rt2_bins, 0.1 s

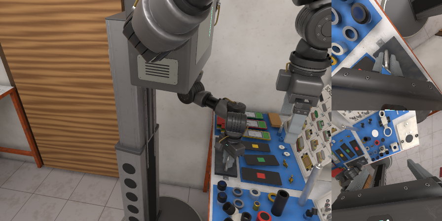R 380 -240 481, 0 0 -100, 0 -100 0, 110. L 272 51 58, 0 0 -100, -70 71 0, 20. Base. Camera 267 -738 775, -28 80 -53, 94 34 1

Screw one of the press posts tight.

0 128 128 128 128 128 128 0 127 128 128 128 128 168 209 128 128 128
